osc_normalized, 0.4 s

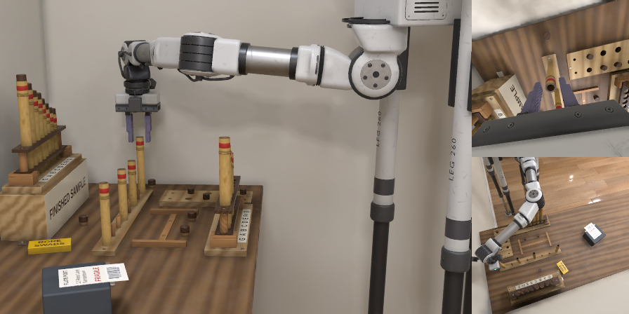R 660 -501 917, 0 -1 -100, -94 33 0, 34. Base. Camera 898 1299 1308, -26 -93 -24, -96 27 -1

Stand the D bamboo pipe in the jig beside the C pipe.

[-0.001, 0.004, -0.061, 0.000, 0.000, 0.000, 0.38, 0.000, 0.000, 0.000]
